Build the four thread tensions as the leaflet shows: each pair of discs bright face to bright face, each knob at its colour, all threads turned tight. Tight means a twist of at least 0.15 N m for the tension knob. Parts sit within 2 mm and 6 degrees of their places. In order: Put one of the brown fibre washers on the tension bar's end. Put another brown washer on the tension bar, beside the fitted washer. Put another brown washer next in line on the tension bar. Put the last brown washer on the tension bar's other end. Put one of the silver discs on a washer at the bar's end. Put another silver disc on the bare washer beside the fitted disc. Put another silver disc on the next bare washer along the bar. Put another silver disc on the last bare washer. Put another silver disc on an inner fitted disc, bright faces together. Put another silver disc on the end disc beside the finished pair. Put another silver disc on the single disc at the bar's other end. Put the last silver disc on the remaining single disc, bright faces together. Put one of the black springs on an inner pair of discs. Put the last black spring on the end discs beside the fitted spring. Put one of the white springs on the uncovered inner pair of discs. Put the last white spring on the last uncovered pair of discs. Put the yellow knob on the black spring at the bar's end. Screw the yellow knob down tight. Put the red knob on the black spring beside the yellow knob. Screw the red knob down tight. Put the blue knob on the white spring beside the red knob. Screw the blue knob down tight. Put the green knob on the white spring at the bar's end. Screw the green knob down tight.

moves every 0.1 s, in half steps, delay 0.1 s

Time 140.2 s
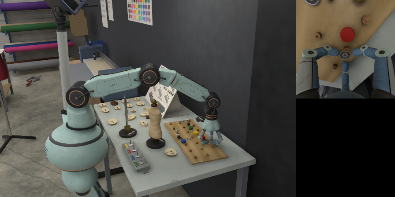C521 R578690581500600500597500523036t500474632i523513632m478513632e499592582

Rt500505500i496498500m504498500
hold
Rm504498500
Rt500503501i496498501m504498501
Rm504498501
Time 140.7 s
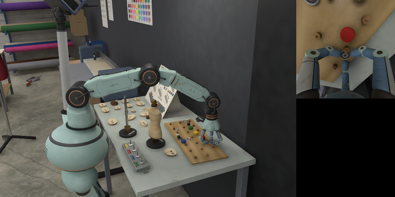C521 R578690581500600500597500523026t500479632i519510632m482510632e499592582

Rt500503501i496498501m504498501
Rt500503500i496498500m504498500
Rt500499500i499500500m501500500
Rt500501499i497498498m503498498
Rt500502498i495497497m505497497
hold
Ri496498498m504498498
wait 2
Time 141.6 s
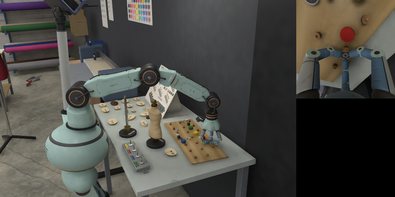C521 R578690581501600500597499523020t500481632i516509632m485508632e499592582

R498498499
R498488499
R500474500
R500462500t500503498i495498497m505498497
R493460496i495497497m505497497
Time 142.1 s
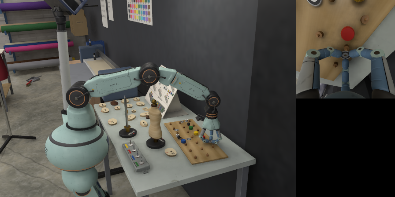C521 R578686581500600500597500523019t500481632i515508632m485508632e498588582

R484460491t500504498i494497496m506497496
R468460480
R451456468
R434452454
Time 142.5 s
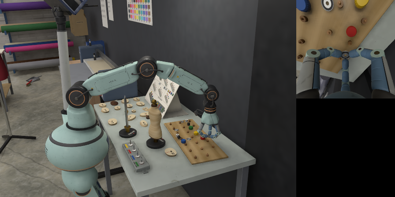C521 R571676576501600500597499523019t500482632i515509632m485508632e493575580

R421450444501498503500
R413456435501496503500
R409464430
R402476429499496502500
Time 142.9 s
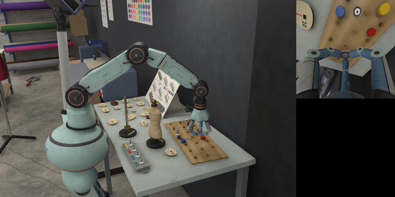C521 R556668564501600500597499524019t500482632i515509632m485508632e482557574

R397488430499494502500
R390496438499492502500
R389500449499492502500
R391500466499492502500
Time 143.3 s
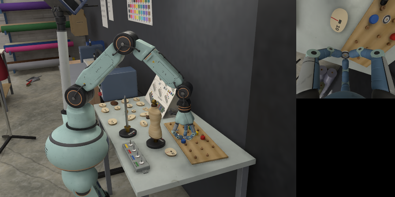C521 R530665549501600500596499530019t500482632i515509632m485508632e469544568

R391502482501492503500
R389508497501494503500
R383518507499494502500
R388522510
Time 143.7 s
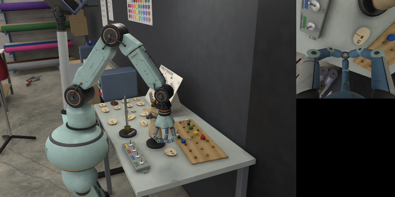C521 R506668547501600500594499535019t500482632i515509632m485508632e458536568

R394526509i495496497
R407526507
R424526505
R445526503
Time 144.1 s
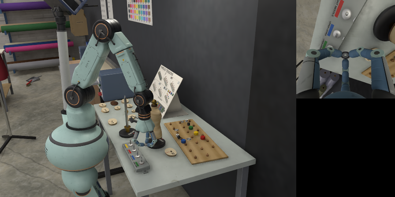C521 R487673548501600500594499535019t500482632i515509632m485508632e453533567

R462524502
R478520502
R491516500
R500510500500498500500
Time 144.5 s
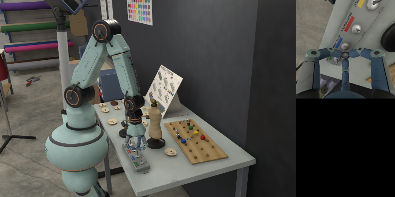C521 R480678548500600500594500535019t500482632i515509632m485508632e454534565

R502506501
hold
hold
hold
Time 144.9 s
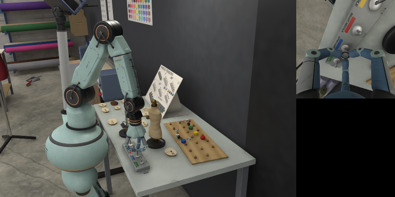C521 R480679548500600500593500536019t500482632i515509632m485508632e455535564

R500502500
R500504500
R502506501
R502506501
R500506500
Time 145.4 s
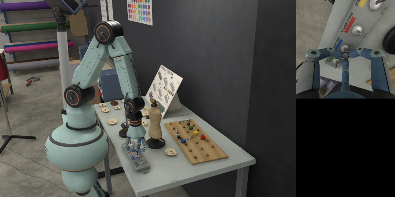C521 R480680548500600500593500536019t500482632i515509632m485508632e456536564

R500506500
R500506500i495495496m506496496
R500506500
hold
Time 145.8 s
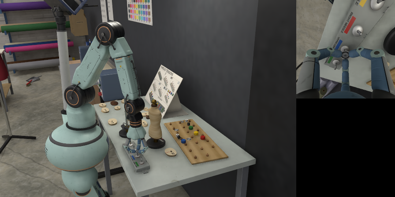C521 R480681548500600500593500536019t500481632i515508632m485508632e457536563

hold
hold
R500504500
R500508500
R500510500
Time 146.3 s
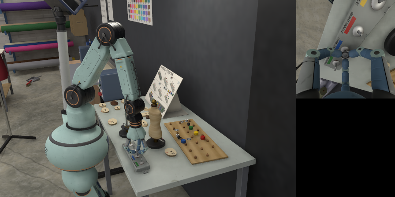C521 R480682548500600500593500536019t500481632i515508632m486508632e458537563

R500510500
hold
hold
hold
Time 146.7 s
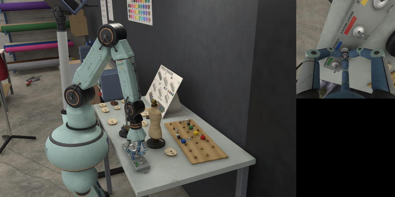C521 R480683548500600500593500536019t500481632i515508632m486508632e459538562

R500506500
R500512500
R500512500
R500508500
R500506500
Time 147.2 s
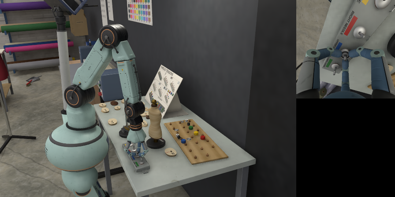C521 R480686548500600500593500536019t500481632i515508632m486508632e461540562

hold
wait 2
Rt500502499i497498498m503498498
Rt500501500i499500500m501500500
Rt500498500i502501500m498501500
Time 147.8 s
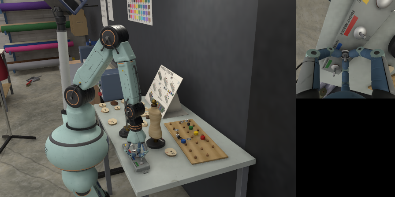C521 R480686548500600500593500536019t500481632i515508632m485508632e462540561

Rt500495500i504502500m496502500
Rt500492500i507504500m492505500
Rt500495500
hold
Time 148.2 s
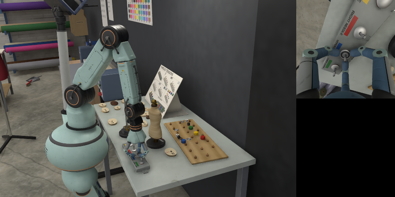C521 R480686548500600500593500536034t500474632i522512632m478512632e462540561

hold
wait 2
R500494500
R500478500
R500464500
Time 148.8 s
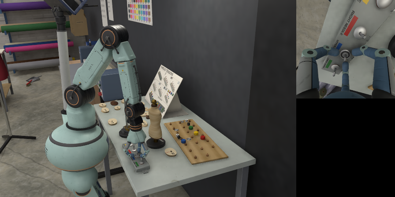C521 R480685548500600500593500536036t500474632i523512632m477513632e460538562

R504460500
R519460499
R540462498
R564462497
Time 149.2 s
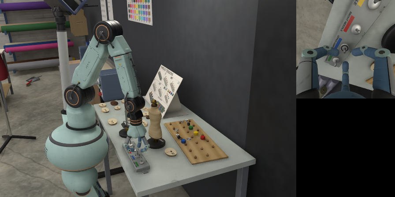C521 R484675548500600500593500536036t500474632i523512632m477513632e454534566

R586462494
R603464492
R617468488500502500500
R621476490
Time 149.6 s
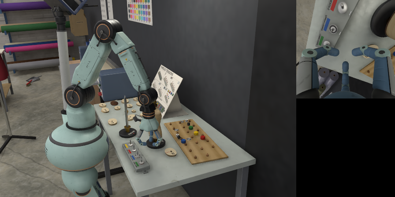C521 R502668547500600500594500535036t500474632i523512632m477513632e458536568

R616488494500502500500
R605498509501504498500
R600502527
R587502545501502498500
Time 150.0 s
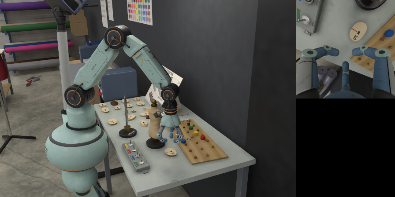C521 R529665549500600500594500533036t500474632i523512632m477513632e469544568

R574504560500504500500
R560508577
R545516592499502497500
R535524600
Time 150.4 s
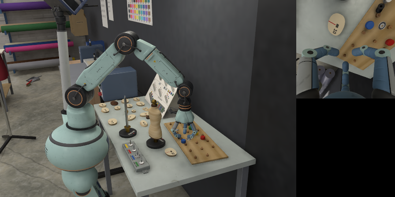C521 R542667563499600500595501531036t500474632i523512632m477513632e477550576

R531530603
R526534593
R520534578
R517532560
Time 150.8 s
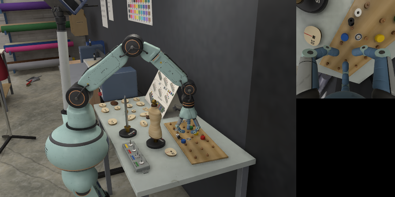C521 R548673584500600499595501531036t500474632i523512632m477513632e482557586

R512530544
R508526527
R503520511
R499514502
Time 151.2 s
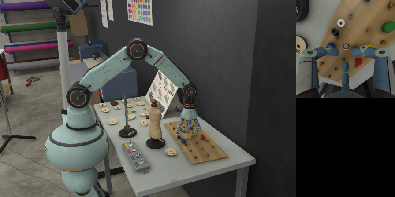C521 R550680593500600500595500531036t500474632i523512632m477513632e485561589

R498510499
hold
hold
hold
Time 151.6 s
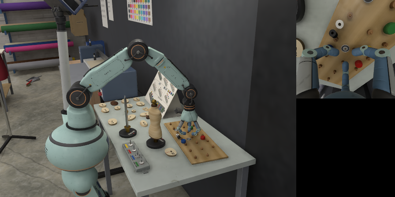C521 R550681592500600500595500531036t500474632i523512632m477513632e485561589

R500512500
R500522500
R500532500
R500534500
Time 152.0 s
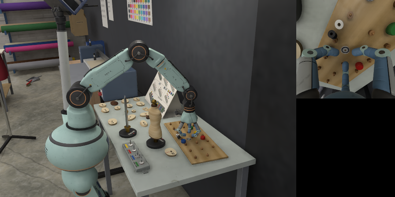C521 R550686592500600500595500531036t500474632i523512632m477513632e487564589

R500528500
R500520500
R498514499
R500508500
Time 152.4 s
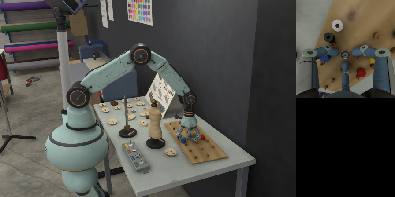C521 R550690592500600500595500531036t500474632i523512632m477513632e489567589

R500504500i500501501
Rm500500501
Rt500500501
hold
Rt500505501i496499501m504498501
hold
Rt500504500i496498500m504498500
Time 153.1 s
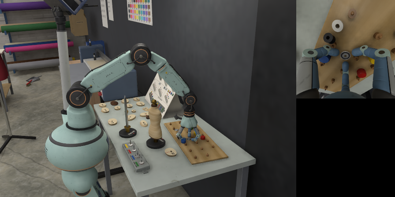C521 R550690592500600500595500531032t500477633i521512632m479512632e489567589

Rt500503500i496498500m504498500
Rt500503500i496498500m504498500
Ri496498500m504498500
Rt500503500i496498500m504498500
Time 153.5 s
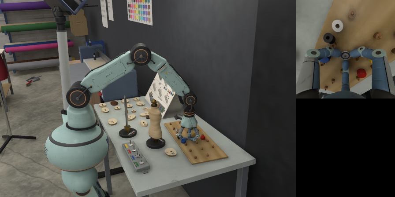C521 R550690592500600500595500531022t500481632i516510632m484510632e489567589

Rt500499500i499499500m501499500
Rt500501499i497498498m503498498
Rt500502498i496498497m504498497
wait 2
R500494500
R500484500m503498499
R500472500
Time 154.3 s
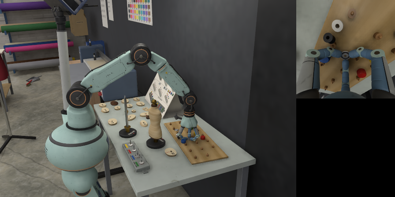C521 R550689592500600500595500531020t500481631i515509631m485509631e488566589

R499464497t500502499i496498498m504498498
R497458489t500503499i496497498m505497497
R494458478t500504498i495497497m506497496
R485456457
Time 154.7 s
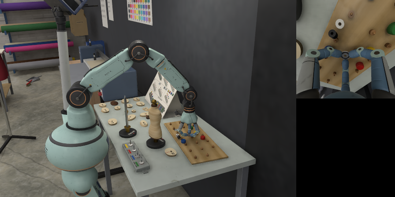C521 R550681591500600500595500531019t500481632i515509631m485508632e485560588

R481450436
R479448412
R475452398
R470462395
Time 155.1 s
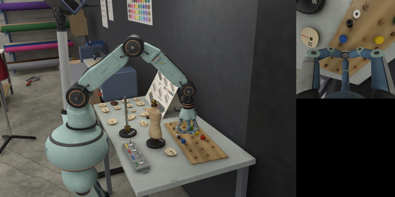C521 R545669572501600500595499531019t500481632i515509631m485508632e478552579

R466474402499498502500
R456486415
R443492426500498500500
R420496434500496500500
